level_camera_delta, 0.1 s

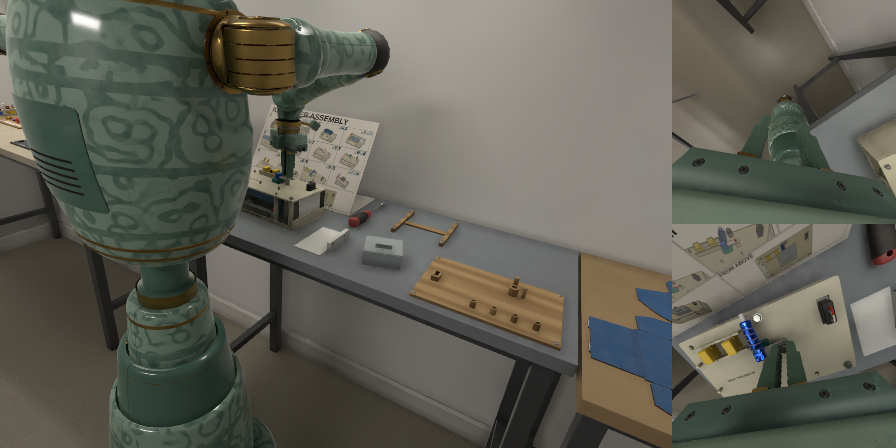R -115 347 1087, 0 100 1, 72 0 -69, 9. L -548 309 1149, 0 100 0, 99 0 12, 38. Base. Camera 1332, 3 42 91, 100 -7 0

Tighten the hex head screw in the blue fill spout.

R502499500500546500491 L501500500
